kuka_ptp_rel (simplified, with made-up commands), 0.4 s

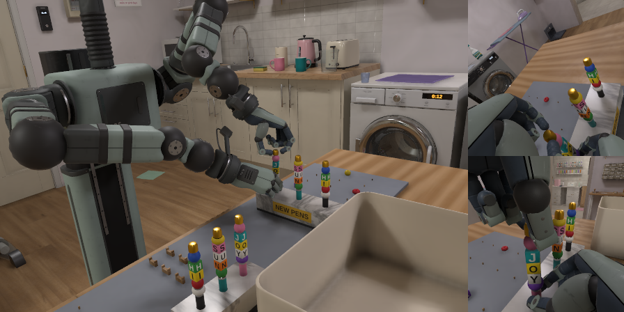R joints 88 23 79 97 22 23 -17, 541 104 67, -6 74 -67, 100 8 0, 2, tips 13 29 104, 13 49 105, 6 38 52, -8 36 47. L joints 136 1 46 100 68 -8 60, 543 115 141, 22 -14 -97, -53 -85 0, 8, tips 14 -24 90, 15 -54 91, 5 -36 63, -8 -34 56. Torso joints 643. Base. Camera 1003 -509 410, -65 69 -32, 74 67 -8

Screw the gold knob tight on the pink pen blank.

R: GRIP(0.0)
L: PTP_REL {A1 2.83, A2 8.70, A3 -1.61, A4 8.20, A5 -11.17, A6 9.63, A7 -16.74}
L: GRIP(2.1)
L: SET_thumb({thumb_x 0.0, thumb_y -1.6, thumb_z 0.2})
L: SET_index({index_x 0.6, index_y 5.9, index_z 0.5})
